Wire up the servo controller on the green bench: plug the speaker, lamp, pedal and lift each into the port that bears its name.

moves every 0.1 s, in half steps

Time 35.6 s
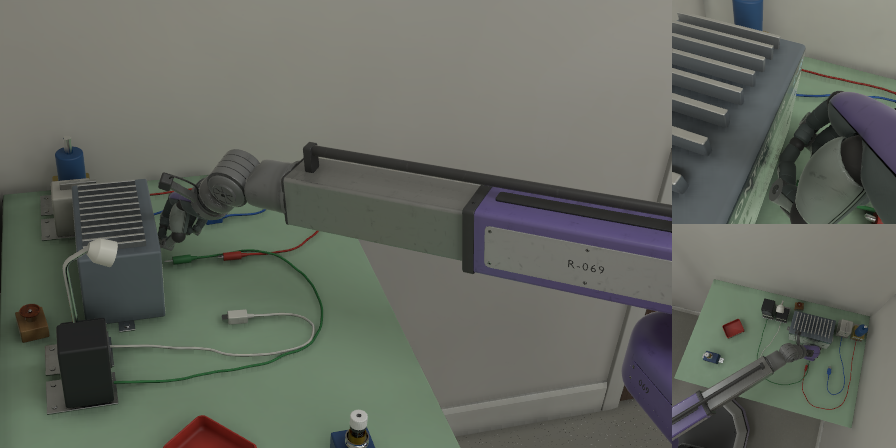C534 R442729565454587482476508597000t517543602i520551601m507533571r492529565l483531558e497681536

R533500508504496500500t500494500i499507501m500500509r499502510l500501510
R550504513506494501500t499486502i498516503m499503514r499501508l500502512
R559510518506494501500t500486504i498516505l500501509
R554514515504496500500r500501503l500501506
R534512509503496502500t501497500m500501503r500501503l500501502
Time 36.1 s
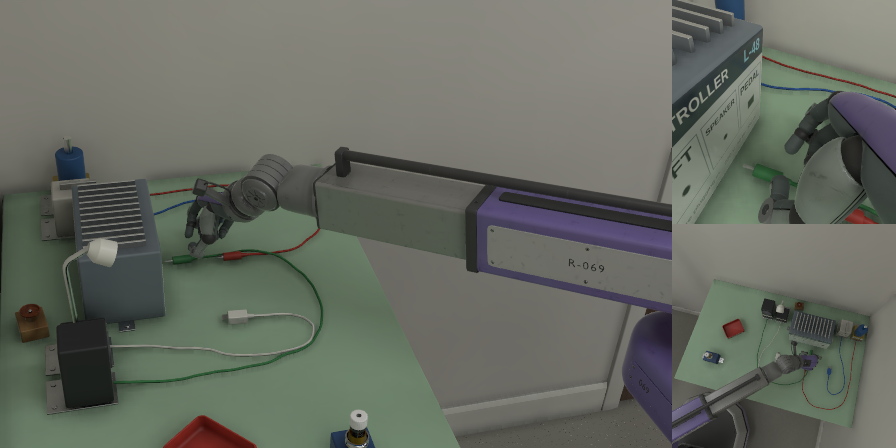C534 R453731568454587483473504596008t517529605i518568605m506535585r492531576l482532569e507684538

R516506505502498501500m500501502l500501502
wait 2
R501498498t500501500
hold
R497500498
R487506499
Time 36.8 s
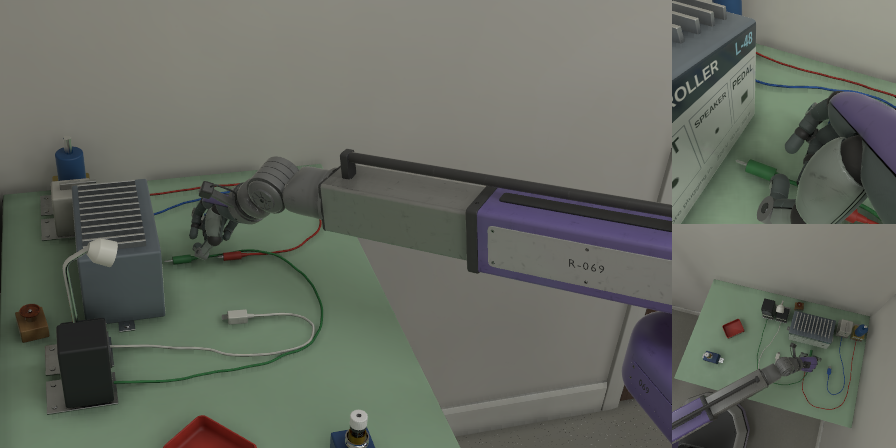C534 R454732568454587484472503596008t518529604i518568605m506536586r491531578l481532570e509685538

R479516500
R479528500
R487534499
R494532499t500499500i499502500
R498524499t500503500i500499499
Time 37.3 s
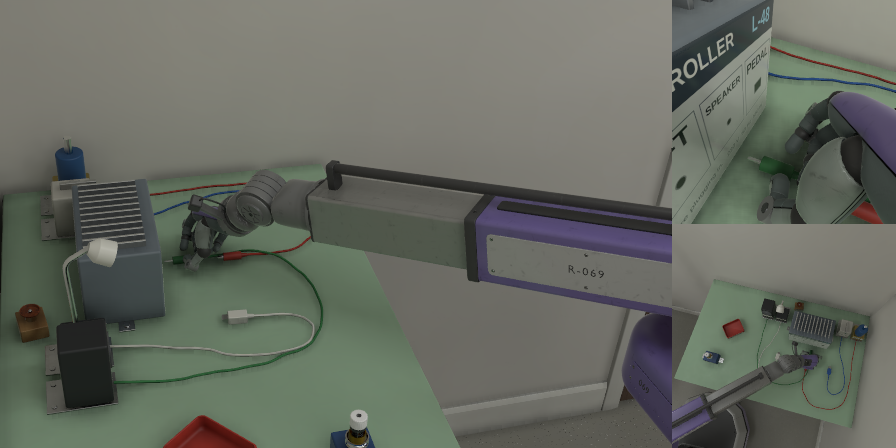C534 R449739568454587484472503596008t518529604i518569605m506536586r491531578l481532570e505691538

R500514500t500504500
Ri500498500
R503502499
Ri500499500
Rt500501500i500498500
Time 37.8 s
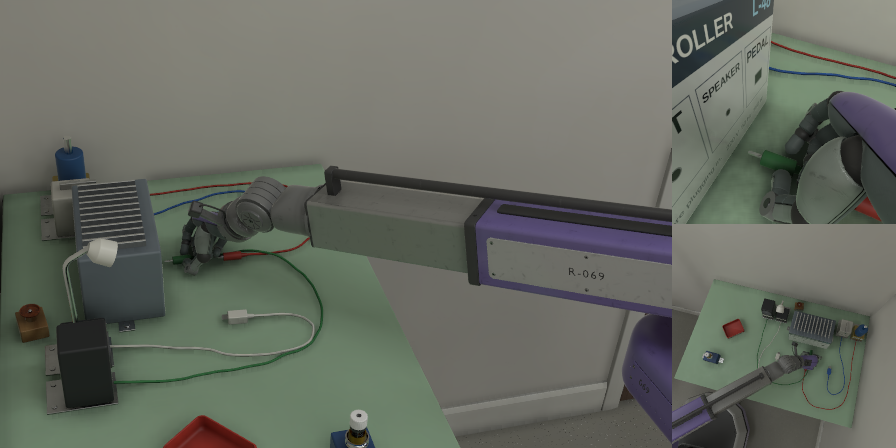C534 R449740568454587484472503596003t518533604i518567604m506536587r491531578l481532570e505693539

Rt500501500
Rt500502500i500498501
Rt500502500i500497501
Rt500502500
Rt500502500i500497500
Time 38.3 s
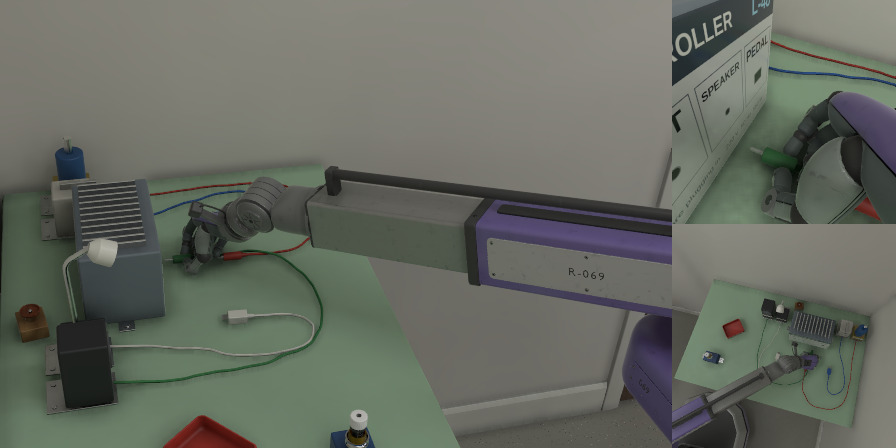C534 R450741568454587484472503596000t518536604i519563604m506536587r491531578l481532570e505693539

Rt500499500i500496500
R500498500t500500498i500497499l501500500
Rt501505497i501494497m500499496r500499496l501499497
Rt501509495i502492495m500498496l502499496
R501498498t501506498i501494498m500498496r500499496
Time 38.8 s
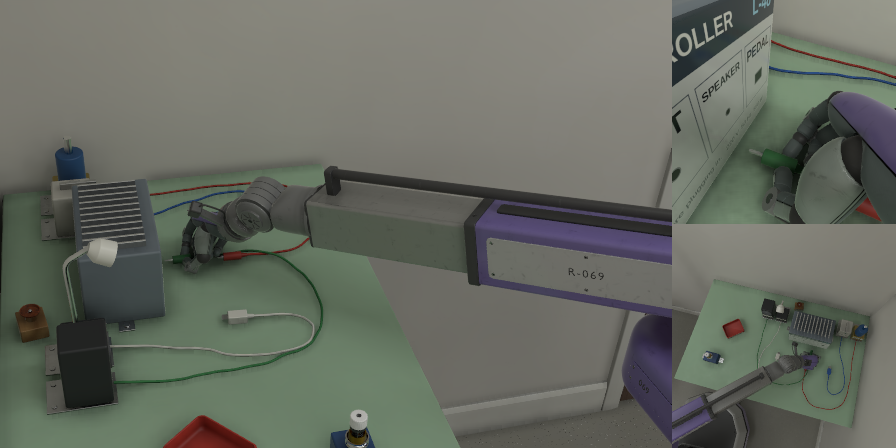C534 R449741568454587484472503596000t518536603i519560603m506535584r492530575l482531567e505693539

Rt500504499i500497499m500498496r500499496l502500496
Rm500498496r500499496l502500496
Rm500499496r500499496l501500496
Ri501496498m500499496r500499496l501499496
Rm501499496r500499496l500500497
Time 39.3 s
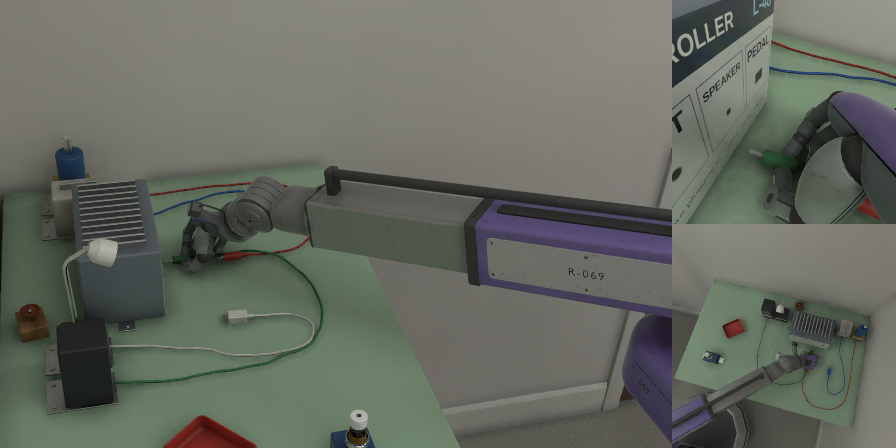C534 R449741568454587484472503596000t517536604i519560604m506533577r492529569l483531560e505692538

R503494499m501499496r500499496l500500497
R501486498
R501474498498500499500m500500497r500500497
R503462499497500498500
R506456497494500499500
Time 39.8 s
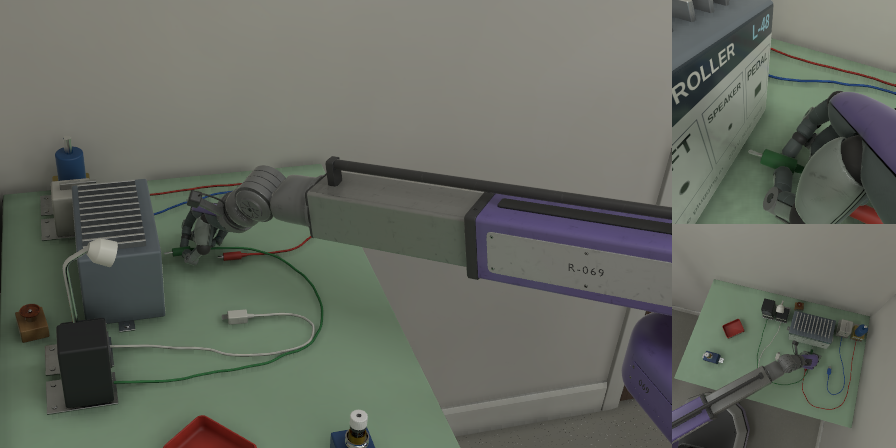C534 R450735568455587482472505596000t517536604i519560604m507532572r492528566l483531558e505688539

R507454495494500499500
R506460494494500499500
R505472496
R504484498
hold
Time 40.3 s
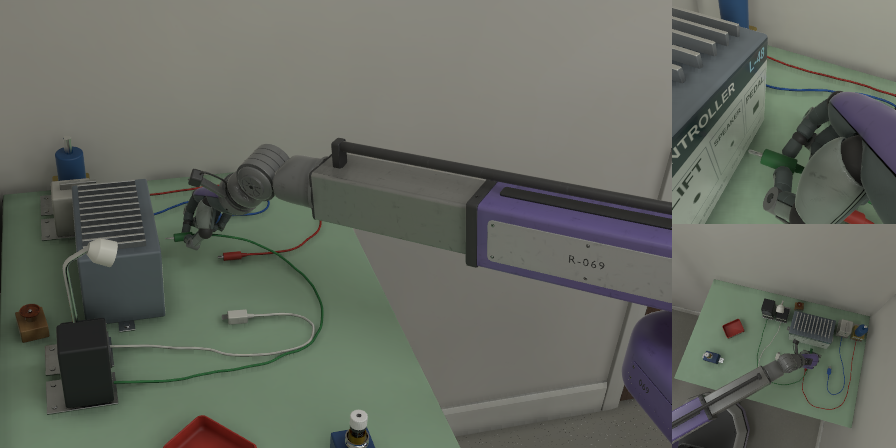C534 R451728567456587479472509596000t517536604i519560604m507532572r492528566l483531558e506681539

hold
hold
R497498498
R490498497
R485498494500502500500
R482498494
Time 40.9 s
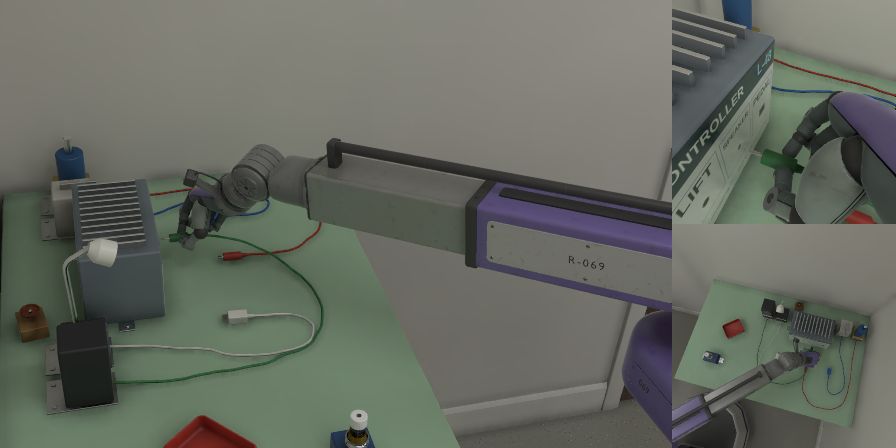C534 R448728566455587479473509596000t517536604i519560604m507532572r492528566l483531558e504681539

R485498494
R490498497
R493498496
R495498497
hold
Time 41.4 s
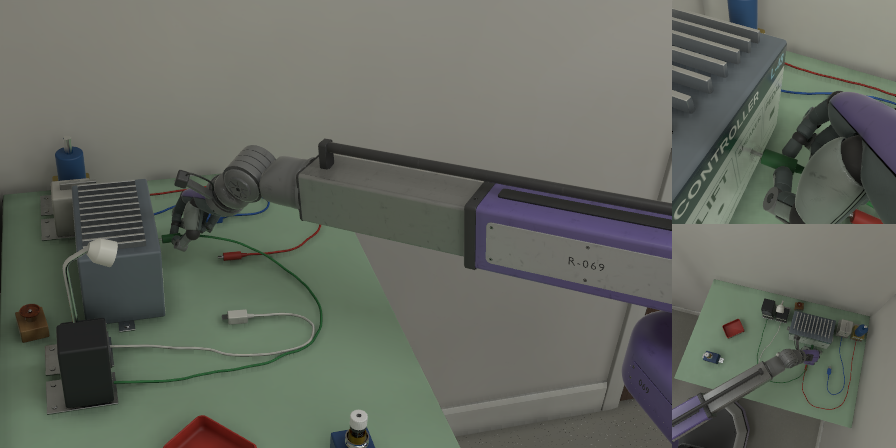C534 R446728566455587480473509596000t517536604i519560604m507532572r492528566l483531558e501681538

hold
hold
R497498498
R495500497t501504498m500500498r500501498
R493500496500502500500
R491500495t502505497i501495497r500501498l501500500
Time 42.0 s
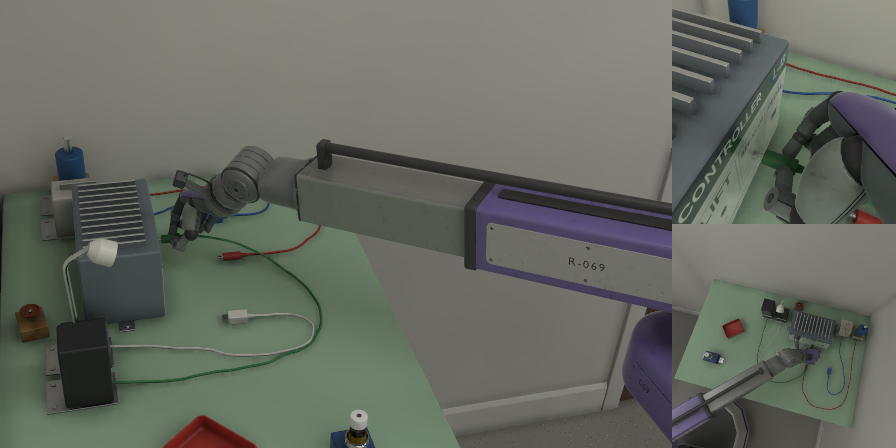C534 R445729566455587480474509596000t517536603i519560604m507532571r492529565l483531558e500681538

Rt502506497i501494497r500500498
Rt502507497i501493496l501500500
Rt502508496i501492496
Rt502509496r499500498
Rt503510495i502491495
Rt501505498i501495498r500500499
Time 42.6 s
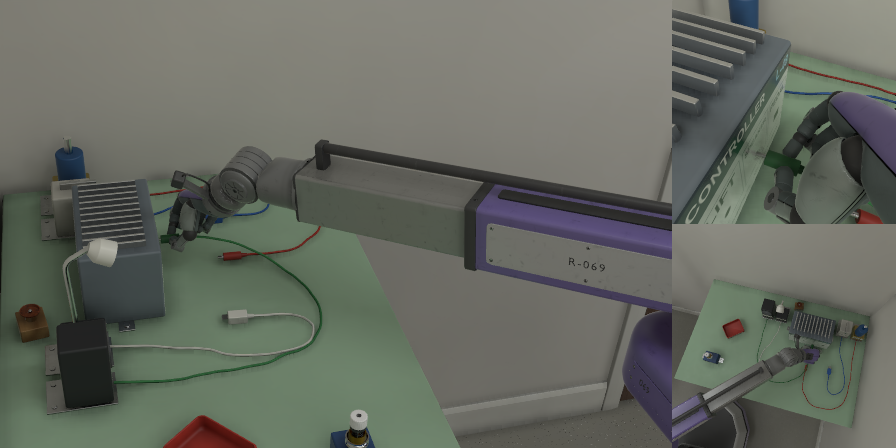C534 R445728565455587480474509596000t517537603i519560603m507532570r492529564l483531557e500681538

R498498499t500499500i500501500r501500500
R501500498
R503504499t500499500
R504506500t500499500i500501500r499500500
R507506504t500496501i499503501m500501506r499500503l499501504
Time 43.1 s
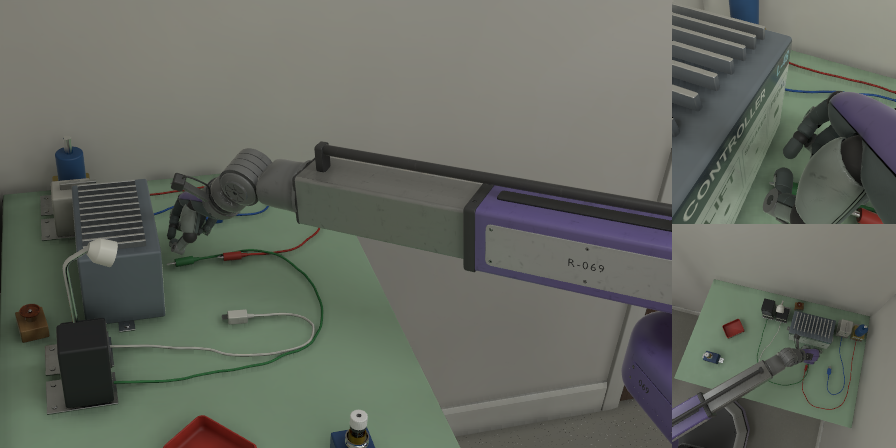C534 R445730565455587480474509596000t517535603i519562604m507532571r493529565l483531557e500682537

Rm499502509r499502506l499500505
R503500502t501497501m499502509r499502507l499501509
R503498499m500501504r499501504l500500505
Rm500501503r499501503l500500506
Rm500501503r500501503l500500505
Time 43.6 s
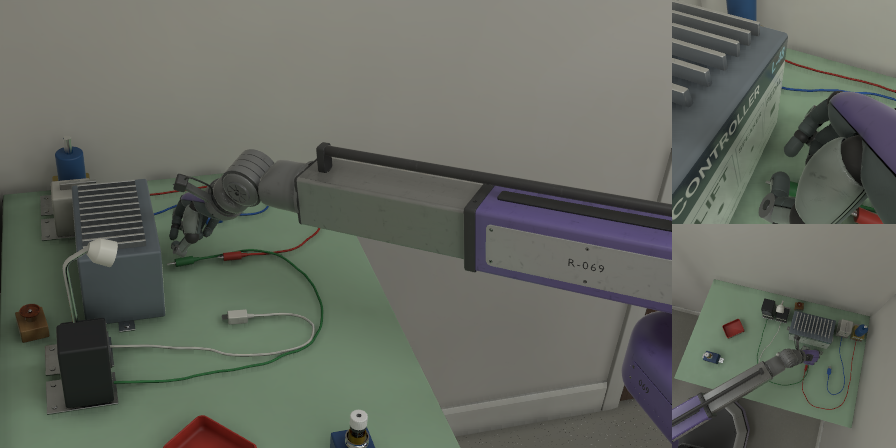C534 R446730566455587480474509596003t518531604i518564605m507534581r491531574l482531566e501682538

R503498499t500501500i500499500m499502507r500501505l500501505
R511498502502500501500t500503499i500498499m500502505r500500503
R523500504503498502500t500501500i500499500m500501504
R541506505506496501500
R553512505506494501500
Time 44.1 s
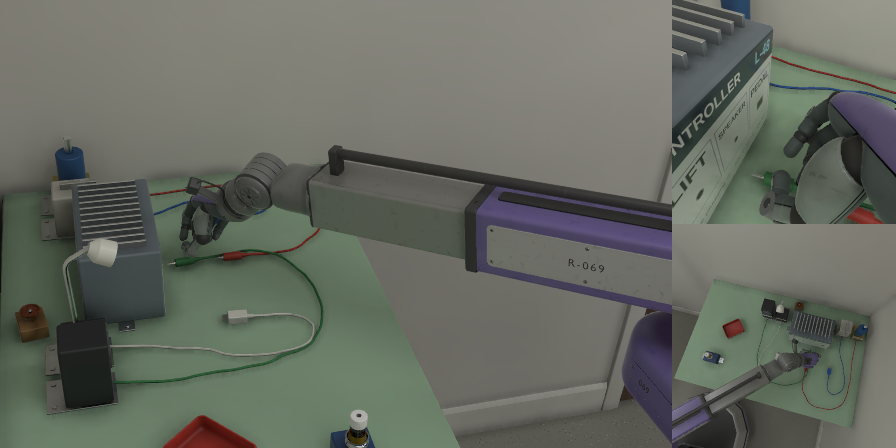C534 R451731567455587482472506596002t518533604i518563605m507536587r491531578l482532570e505683538

R546516504506496501500
R532514500503498502500
R515510497502498501500
hold
hold
hold
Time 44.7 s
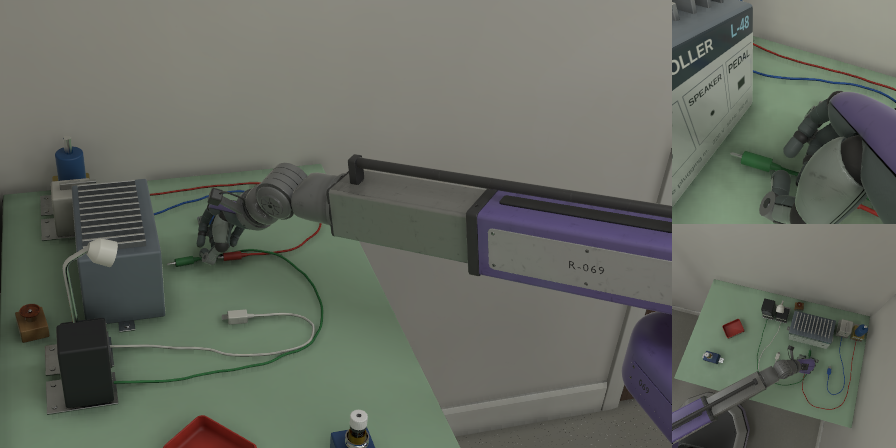C534 R457734567455587483470503595002t518533604i518563605m507536587r491531578l482532570e512687537

R494500503503498495500
R487508506504494489500
R484520507506492482500
R484530507508490479500
R489530503506492485500
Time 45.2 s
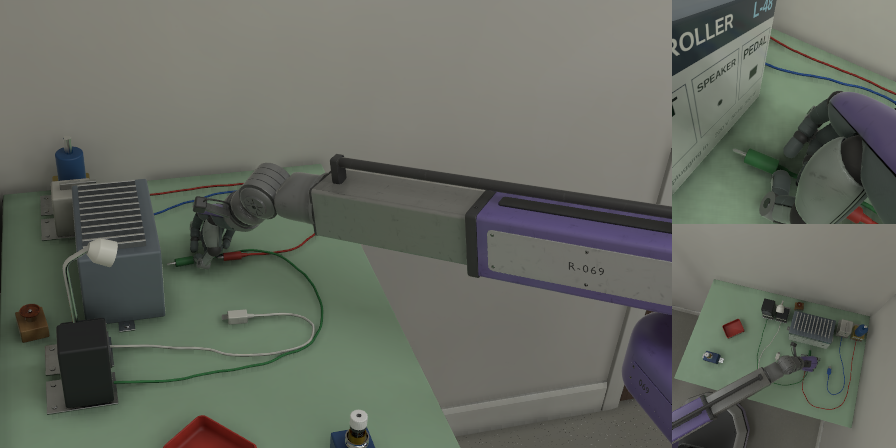C534 R454739568466593484465503594002t518533604i518563605m507536587r491531578l482532570e506688539

R495522501
R503510499
hold
R503502499
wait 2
R503500499
R503498499t500501500i500499501
